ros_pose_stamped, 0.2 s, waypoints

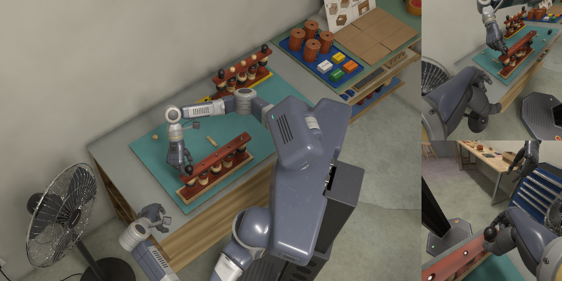R 426 -78 222, -41 -5 -91, -10 100 -1, 25, tips 15 18 124, 15 72 125, 6 45 62, -10 42 56, -22 41 51. L 405 178 275, -33 -24 -91, -57 82 -1, 35, tips 15 -13 124, 15 -82 125, 6 -43 74, -10 -40 66, -21 -39 60. Base. Camera 31 686 1650, 21 -53 -82, -93 -38 1
right_pose: {position: {x: 0.4263, y: -0.0784, z: 0.2216}, orientation: {x: 0.047, y: -0.977, z: 0.014, w: 0.209}}
right_gripper: {position: 0.0252}
right_thumb: {thumb_x: 0.0154, thumb_y: 0.0183, thumb_z: 0.1239}
right_index: {index_x: 0.0146, index_y: 0.0722, index_z: 0.1253}
right_middle: {middle_x: 0.0061, middle_y: 0.0450, middle_z: 0.0625}
right_ring: {ring_x: -0.0101, ring_y: 0.0421, ring_z: 0.0564}
right_little: {little_x: -0.0217, little_y: 0.0413, little_z: 0.0514}
left_pose: {position: {x: 0.4054, y: 0.1777, z: 0.2746}, orientation: {x: 0.294, y: -0.933, z: 0.066, w: 0.198}}
left_gripper: {position: 0.0348}
left_thumb: {thumb_x: 0.0148, thumb_y: -0.0126, thumb_z: 0.1241}
left_index: {index_x: 0.0147, index_y: -0.0815, index_z: 0.1254}
left_middle: {middle_x: 0.0064, middle_y: -0.0433, middle_z: 0.0743}
left_ring: {ring_x: -0.0096, ring_y: -0.0404, ring_z: 0.0662}
left_little: {little_x: -0.0210, little_y: -0.0395, little_z: 0.0599}
base: {forward: 0.0000, left: 0.0000, turn_left: 0.000}

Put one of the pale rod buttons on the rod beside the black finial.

right_pose: {position: {x: 0.4262, y: -0.0781, z: 0.2224}, orientation: {x: 0.047, y: -0.977, z: 0.014, w: 0.208}}
right_gripper: {position: 0.0270}
right_thumb: {thumb_x: 0.0155, thumb_y: 0.0178, thumb_z: 0.1239}
right_index: {index_x: 0.0147, index_y: 0.0759, index_z: 0.1252}
right_middle: {middle_x: 0.0061, middle_y: 0.0428, middle_z: 0.0704}
right_ring: {ring_x: -0.0100, ring_y: 0.0406, ring_z: 0.0621}
right_little: {little_x: -0.0217, little_y: 0.0397, little_z: 0.0560}
left_pose: {position: {x: 0.4054, y: 0.1782, z: 0.2745}, orientation: {x: 0.294, y: -0.933, z: 0.066, w: 0.198}}
left_gripper: {position: 0.0349}
left_thumb: {thumb_x: 0.0149, thumb_y: -0.0127, thumb_z: 0.1242}
left_index: {index_x: 0.0147, index_y: -0.0817, index_z: 0.1254}
left_middle: {middle_x: 0.0057, middle_y: -0.0432, middle_z: 0.0734}
left_ring: {ring_x: -0.0096, ring_y: -0.0404, ring_z: 0.0659}
left_little: {little_x: -0.0217, little_y: -0.0395, little_z: 0.0594}
base: {forward: 0.0000, left: 0.0002, turn_left: 0.000}
